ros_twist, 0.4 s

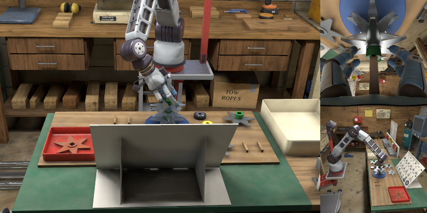R 810 -36 129, 0 59 -81, -100 1 0, 73, tips 18 -45 147, 18 45 147, -18 44 146, -18 -44 146. Base. Camera 2215 -193 844, -88 7 -47, 6 100 3

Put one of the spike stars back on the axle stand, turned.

twist: {linear: {x: -0.007, y: 0.069, z: 0.175}, angular: {x: 0.00, y: 0.00, z: 0.00}}
gripper: {position: 0.078}
thumb: {thumb_x: 0.000, thumb_y: 0.000, thumb_z: 0.000}
index: {index_x: 0.000, index_y: 0.000, index_z: 0.000}
middle: {middle_x: 0.000, middle_y: 0.000, middle_z: 0.000}
ring: {ring_x: 0.000, ring_y: 0.000, ring_z: 0.000}
cmd_vel: {linear: {x: 0.000, y: 0.000}, angular: {z: 0.000}}
